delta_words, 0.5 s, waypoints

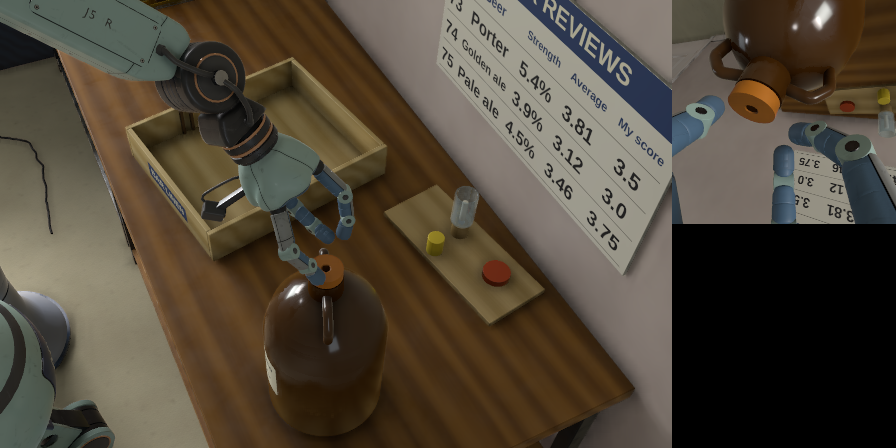R 6 729 600, 55 82 -16, 28 0 96, 42, tips 0 -61 147, 11 7 147, -12 6 146. Base. Camera 1042, 1 76 65, 100 -2 0

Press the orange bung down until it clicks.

R right 8 down 12 away 21 tipaway 0 open 1t500500500i501500499m500500500
